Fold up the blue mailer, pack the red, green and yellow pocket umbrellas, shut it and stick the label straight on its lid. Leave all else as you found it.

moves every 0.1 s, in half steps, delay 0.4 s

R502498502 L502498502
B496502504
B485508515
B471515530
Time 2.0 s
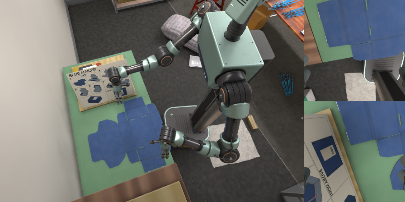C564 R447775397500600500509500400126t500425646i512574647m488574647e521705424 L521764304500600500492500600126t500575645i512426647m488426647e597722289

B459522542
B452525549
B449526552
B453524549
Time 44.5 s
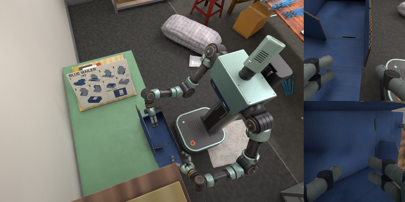C564 R508797346521581445526441423037t500473645i512527646m488527646e566775406 L551809295461556573590506543061t500539645i512461646m488462646e648775278

R501528504502500500500 L455514504
R502522502t500495502 L445506488
R502520500t500492503 L436498483m500496501
Rt500490504 L431490486500500498500m500494501
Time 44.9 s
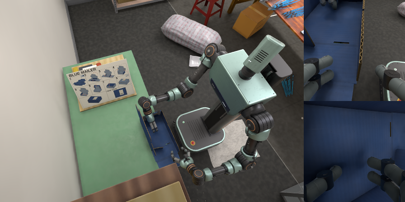C564 R508811343529582450526443422034t500475644i512527647m488527647e564773404 L548812303461556573590506543061t500539645i512461646m488462646e648778284

R504518501t500488504 L434482507m500495501
Rt500486505 L438478528m500499500
Rt500484505 L450486552t500498500
Rt500483505 L462496569m500501500
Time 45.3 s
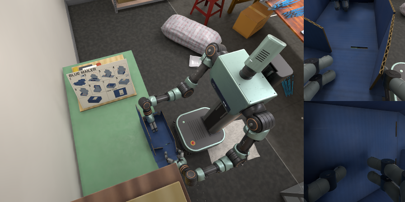C564 R508812344528583452527445421030t500480643i512527647m488527647e563772404 L537813301461556573590506543061t500540645i512461646m488463646e635780288

Rt500481505 L473502579t500498501
Rt500480505 L479502580
Rt500478505 L485504565i500501501
Rt500477505 L489504547
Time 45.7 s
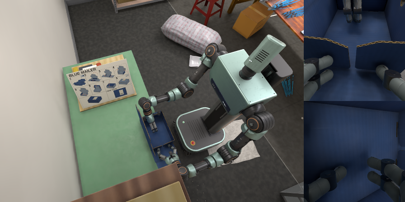C564 R508812344527583452527445421030t500480643i512527647m488527647e564772404 L525810308462556573590506543062t500540645i512461646m488461647e622781293

Rt500476505 L489504525t500501500
Rt500475505 L487502506
Rt500474505 L477500493
Rt500473505 L469500488t500502500i500499500
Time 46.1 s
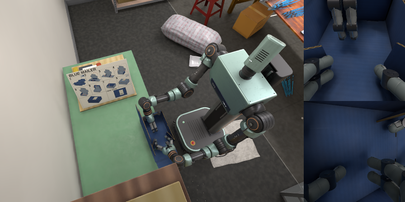C564 R508812344527583452527445421031t500479643i512527647m488527647e564772404 L521810323462556573590506543059t500538646i512462647m488461647e618784306

Rt500472504 L478500487t500501499
L494500485
Rt500472504 L515496466i500498499
Rt500471504 L532492444
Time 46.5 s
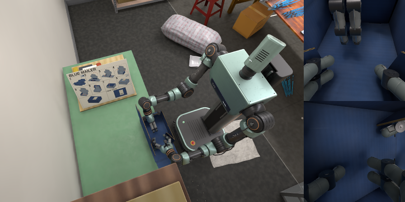C564 R508811343528583451527444422032t500478644i512527647m488527647e563772404 L517810325462556573590506543059t500539646i512463647m488461647e615784308

L547488426
Rt500470503 L552482418i500498500
L549472422i500499500
Rt500470503 L542470433
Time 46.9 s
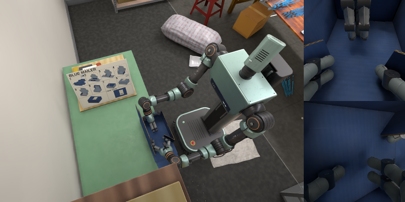C564 R508811343528582451527444422032t500477644i512527647m488527647e563772404 L518810319461556573590506543060t500539645i512463647m488461647e613782305

L524480461i500501500
L508492489
Rt500471503
hold
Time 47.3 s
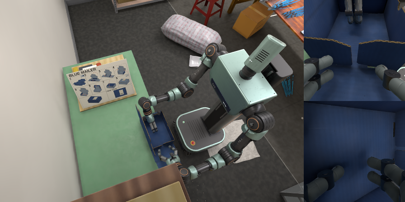C564 R508811343528582451527444422034t500476644i512527647m488527647e563772404 L528805302461556573590506543061t500539645i512461646m488461647e623780291

Rt500470503
hold
L496502501
L494502501
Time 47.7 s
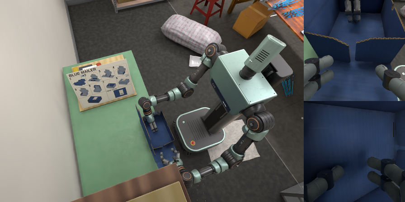C564 R508811343528582451527444422034t500476644i512527647m488527647e563772404 L530804299461556573590506543061t500539645i512462646m488461647e626779286

L494502501
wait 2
L520504499506486503500t500498500i500502500m500502500
L547510496509470507500t500497500
L569516495515460510500t500492499i500506499m500506499
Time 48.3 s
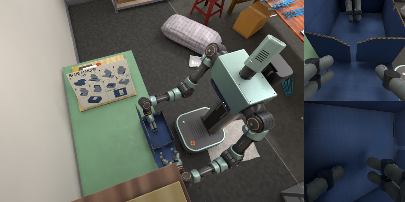C564 R508811343528582451527444422034t500476644i512527647m488527647e563772404 L530804299461556573590506543061t500539645i512462646m488461647e625779286

L579516497519454511500t500497500i500502500m500503500
Rt500470503 L581516499519450511500t500501500i500500501m500501500
Rt500470503 L579518501518450515500i500498501m500498501
L573520500518450519500m500498500
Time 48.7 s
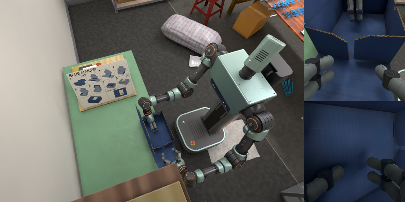C564 R508811343528582451527444422034t500476644i512527647m488527647e563772404 L534805298453553570585506553058t500538645i512463646m488462647e636779285

L569526499518450519500
L561536498513454520500
L551546499511458520500
L536554501508464517500
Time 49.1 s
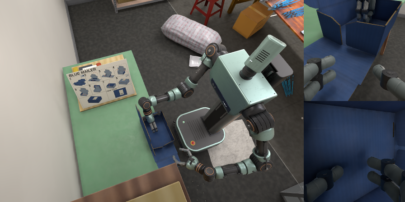C564 R508811343528582450527444422035t500475644i512527647m488527647e563772404 L551808297426539555561504579055t500536645i512464647m488465647e670770281

L514558502502478512500
L485552506501490506500
L460534509
L448518509
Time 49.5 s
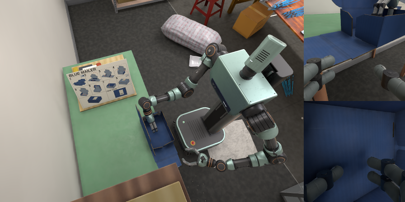C564 R508811343528582450527444422035t500475644i512527647m488527647e563772404 L564815296407522529530500595056t500537645i512464647m488464646e687766293

L442506510498500500500
Rt500471503 L448494509494502499500
L465482503488504500500
L484470496475506505500
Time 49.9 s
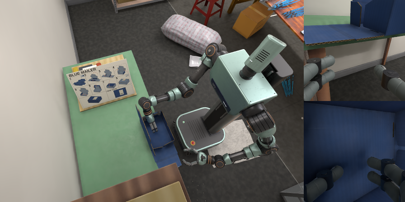C564 R508811343528582450527444422035t500475644i512527647m488527647e563772404 L563826297403515519519500598056t500537645i512464647m488463646e683774307

L493458493460512511500
L495450493445518515500
L495448495435522517500
L490448501434528521500
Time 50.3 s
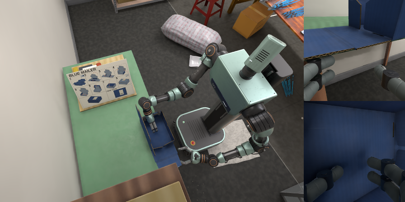C564 R508811343528582450527444422034t500475644i512527647m488527647e563772404 L553825299403516520520504598056t500537645i512464647m488463646e676778309

L485446508438536526500
L482446516446538525500
L478448527463536517500
L476454539483532506500i500499499
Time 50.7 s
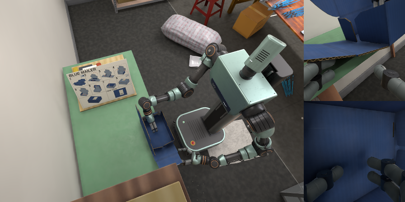C564 R508811343528582450527444422035t500475644i512527647m488527647e563772404 L552815297404514525529542586056t500537645i512464647m488463646e678775302

L480460546503526494500
L486468541512516487500
L492480527510510489500i500498500
L494490513505506495500
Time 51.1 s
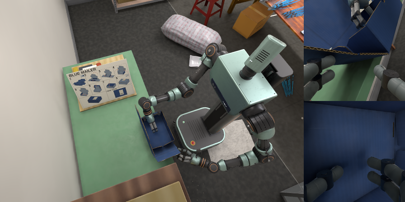C564 R508811343528582451527444422035t500475644i512527647m488527647e563772404 L549803301412511545537575554056t500537645i512464647m488463646e675774292

L495498505502502498500
Li500499501
Rt500472503
hold
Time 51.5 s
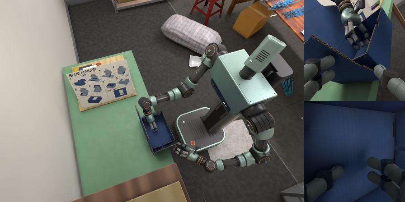C564 R508811343528582450527444422035t500475644i512527647m488527647e563772404 L547797309419514557549571551056t500537645i512464646m488463646e670776291

L497496504503500496500
L496490512507502493500
L495480522512506486500
L491472533515510478500i500501500
L490474541506514471500
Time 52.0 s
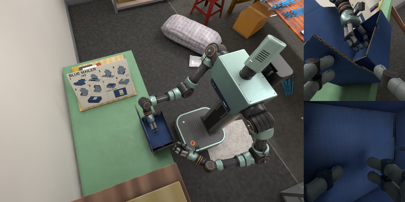C564 R508811343528582450527444422034t500475644i512527647m488527647e563772404 L547796309420514558549570551057t500537645i512463647m488463646e670776292

L488486543485522466500
L487500539464528465500
L485510534452532467500
L484518528447532473500i500502500
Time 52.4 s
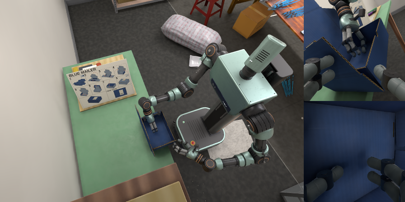C564 R508811343528582451527444422034t500475644i512527647m488527647e563772404 L546793314424517563558561554057t500537645i512463647m488463646e668776291

L477520521445530476500
L470522516450526483500i500501500
L463524507457520492500
L466530497460518499500
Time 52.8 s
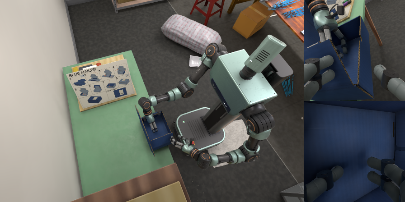C564 R508811343528582451527444422034t500475644i512527647m488527647e563772404 L545792322444547568580553529058t500537645i512462647m488463646e653783296

L483540492463520505500m500501501
L496546485460528513500
L501544478455540516500
L496534469455548516500
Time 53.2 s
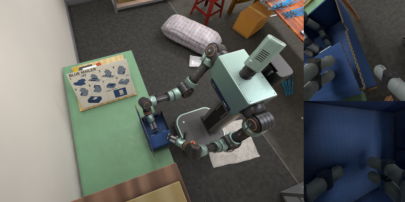C564 R508811343528582450527444422034t500476644i512527647m488527647e563772404 L540797324461575553587549496057t500537645i512464647m488463646e630788315

Rt500472504 L485530464456554510500t500500501m500501501
L473524462461558505500t500496500i500504500m500504500
L458514466475556494500t500492499i500507499m500508499
Rt500471504 L452510469486552488500t500489498i500509498m500511498
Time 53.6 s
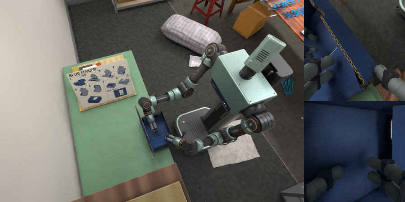C564 R508811343528582450527444422034t500475644i512527647m488527647e563772404 L538805321463585537578550463059t500538645i512464647m488461647e627787325

L451506473492544485500t500502501i500499500m500504500
L461502478496534487500t500506501i500496500
L480500487497518492500i500495501
L495500495
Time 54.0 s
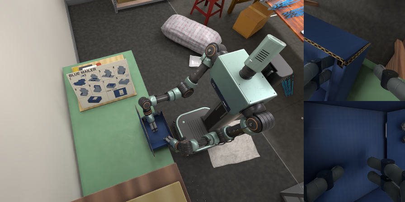C564 R508811343528582450527444422034t500476644i512527647m488527647e563772404 L533810314472592528552539424055t500535645i512465647m488460647e618786323

Lm500501500
hold
hold
Li500502500m500503499
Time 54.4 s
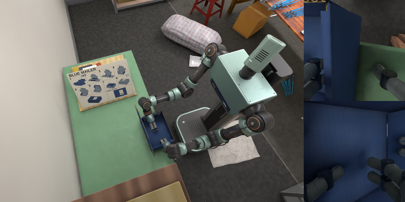C564 R508811343528582450527444422034t500476644i512527647m488527647e563772404 L526810310488595529534532412056t500536646i512462647m488463647e604780317

L496502499t500495500i500500499m500501500
L492502497
Rt500470504 L487500494501500496500t500495500
L481502489499500494500t500495500m500501500
L479502489497500494500t500495500m500500499
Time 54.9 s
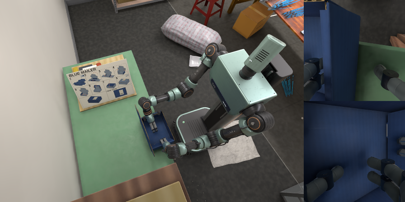C564 R508811343528582450527444422034t500476644i512527647m488527647e563772404 L526810310488595529534532411059t500537645i512461647m488462647e604780317

L482506496t500495500i500500501
L486508502498500498500t500495500
L489510509498500498500t500495500m500501500
L490510511t500495500m500501500
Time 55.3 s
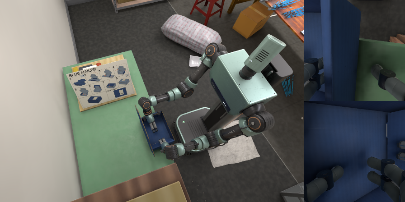C564 R508811343528582450527444422034t500476644i512527647m488527647e563772404 L524810309490595529535531411055t500532646i512460646m488461647e601779316

L492512511t500495500i500500499
L495510507498500500500t500495500
L497510504t500495500
Lt500496500
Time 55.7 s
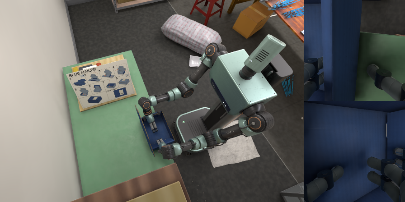C564 R508811343528582450527444422034t500476644i512527647m488527647e563772404 L521812309492596528535529411050t500526646i512459647m488459646e598777316

Rt500470503 L500508500502500498500t500496500
L500508498t500496501i500500501m500500501
L503508496502500500500
L502508498t500497501
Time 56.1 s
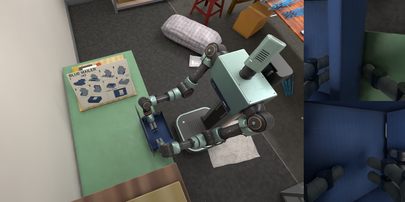C564 R508811343528582450527444422034t500476644i512527647m488527647e563772404 L520813310492596527535528410043t500520645i512459646m488459646e597776318

Lt500496500m500500499
L500510500502500498500t500499500i500502500m500502500
Lt500488495i500512499m500512499
L500508500t500479489i500522497m500522497
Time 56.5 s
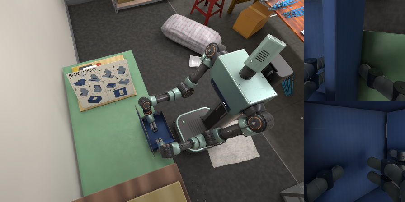C564 R508811343528582450527444422034t500476644i512527647m488527647e563772404 L520813310492596527535528411039t500514645i512458647m488458647e598777317

L502504498502500500500t500475485i500526495m500526495
L503498496i500519496m500519496
L505496491504500501500t500475486i500522495m500521495
L506494485504500503500m500521495
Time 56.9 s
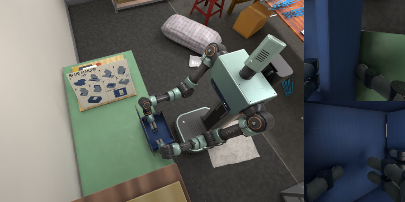C564 R508811343528582450527444422034t500475644i512527647m488527647e563772404 L520814309492596528535529411034t500511644i512459647m488459647e598777316

Rt500470503 L506492485t500477487i500520495m500520495
L506494489t500480489i500520494m500520495
L503500492500500500500
L503506494498500498500
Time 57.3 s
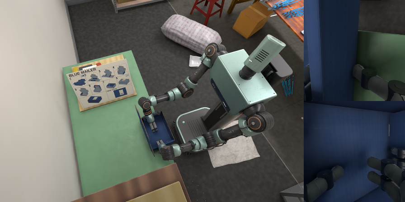C564 R508811343528582450527444422034t500476644i512527647m488527647e563772404 L521814308492595530535530411018t500504642i512469646m488469646e599777315

L501512496498500498500
L500516498498500498500t500483489i500519494
L500518500498500498500
L499516504
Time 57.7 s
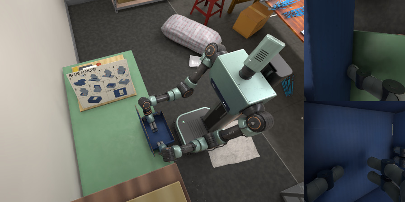C564 R508811343528582450527443422034t500476644i512527647m488527647e564772404 L521814307491595529535530411007t500497641i512473645m488473645e600777314

L497512506t500481487
L497510510
L497508510
L496506512i500515496m500515496
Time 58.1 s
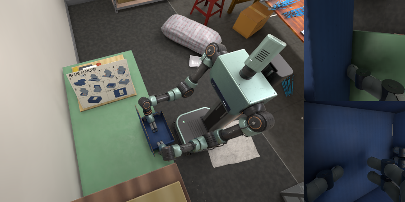C564 R508811343528582450528443422034t500476644i512527647m488527647e563772404 L521814307492596527535528411007t500497641i512473645m488473645e599777315

hold
hold
L497508510502500500500
Rt500471503 L497510510
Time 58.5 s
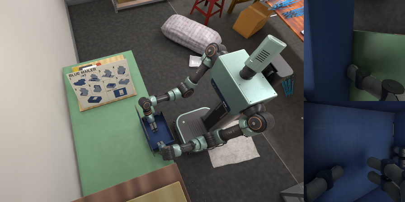C564 R508811343528582450527444422035t500475644i512527647m488527647e563772404 L521814307493596526535527410003t500497641i512477644m488477645e598777315

L497514508
L497518506
hold
hold
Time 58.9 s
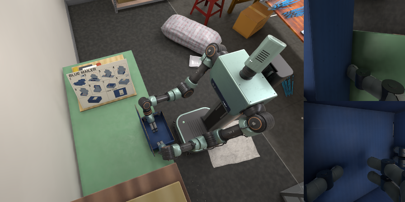C564 R508811343528582451527444422035t500475644i512527647m488527647e563772404 L521814307493596526535527410003t500497641i512477645m488477645e598777316

L497512510
L496508512
L494506511
L494506513
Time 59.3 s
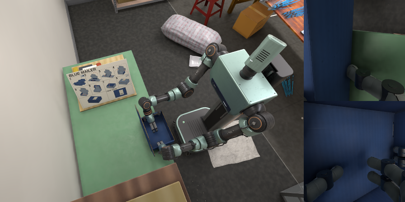C564 R508811343527582450528444422035t500475644i512527647m488527647e563772404 L521815307492596526535527410003t500496641i512476645m488476645e598777315

Rt500472503
hold
hold
R503516506t500462500i500509500m500508500 L497504510
R503504508500502498500t500459499i500510500m500510500 L497504508502500500500
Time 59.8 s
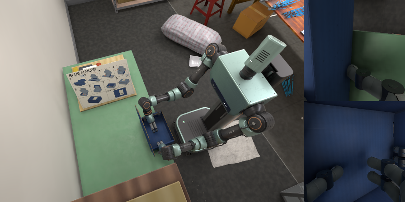C564 R508811343528582451527444422035t500475644i512527647m488527647e563772404 L521815307493596526535526410003t500497641i512477645m488477645e598777316

R502476514497504504500t500459499m500509500 L497504504500500500500
R503448523495506507500t500464498 L500502498
R500418526490512513500 Lt500482488i500515495m500515495
R493396533490520515500t500488497 L503502494t500484489i500518494m500518494
R480384554490538511500t500498499 L501502494i500520494m500520494
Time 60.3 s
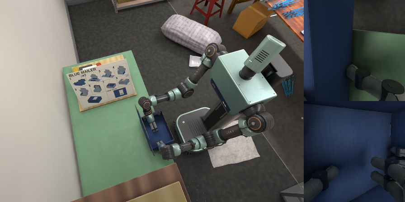C564 R508809343527582450527444422052t500464644i512533647m488533647e564773404 L521815307493596526535526410003t500496641i512476645m488476645e598777316

R465384580494554503500t500503499 L495508493t500492494
R452392615497564495500t500502499 L480514495494498497500t500496496m500528493
R453402623491566489500t500512500 L457504522t500491493i500521494m500522494
R455422625492558487500t500517501 L446504537500502500500t500489492i500519495m500519495
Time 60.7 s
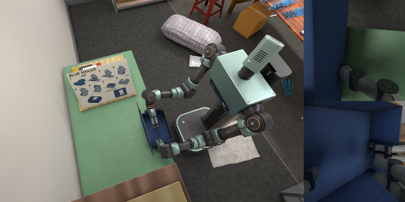C564 R508792346514580441523439424078t500442645i512536647m488536647e569776405 L519814310492596528534529410003t500486635i512467646m488465646e598777317

R458428629494550485500t500515501 L444504541m500517495
R462434632496542485500t500510500 L444504543500502500500
R464442630498536486500 L446504539
R464448628502532486500 L448504537
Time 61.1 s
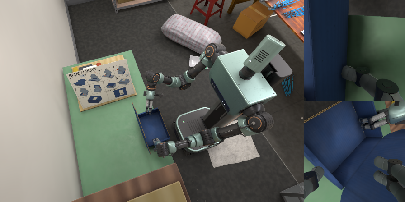C564 R498771368489576436485435425070t500450645i512536647m488536647e563778423 L513814312493596526534526410003t500490637i512471646m488470646e593774318

R464450630504530486500 L451504536502502500500
R463454634504526486500 L460504529
R463458636506524487500 L471504522
R463460638506524489500 L484504516500500502500
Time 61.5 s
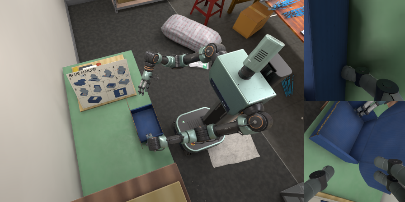C564 R489758397478577440456437436057t500462646i512536647m488536647e553768460 L501814320494597525533526409002t500490637i512470646m488470646e583766321

R463462640507524491500 L493504507t500488491
R464468644507522491500
R467474641505522491500 Lt500483490i500522494m500521495
R466478643505522491500
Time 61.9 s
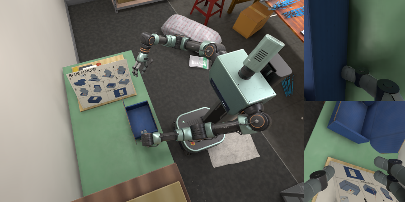C564 R481749426475581447438445444057t500462645i512536647m488536647e554745489 L493814326494596526533526409003t500490637i512471646m488470646e576757322

R466482643505522493500
R466486643505522493500
R468490643503524492500
R473498625501522494500
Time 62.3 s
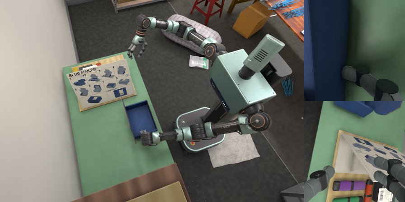C564 R473742458473585454426451454057t500462645i512536647m488536647e559727501 L492814326494597525532526409003t500490637i512471646m488470646e575756322

R479502606501518496500 Lt500484488m500522493
R488502573503512496500
R492502541502508498500
R496500514
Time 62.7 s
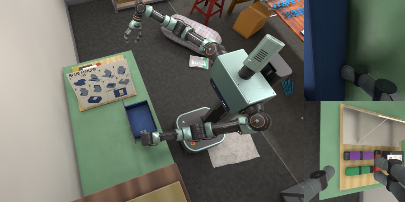C564 R466739489471587460416456467057t500462645i512536647m488536647e554724498 L492814326494597525532526409002t500489638i512470647m488470647e575756322

R500498502
hold
hold
hold
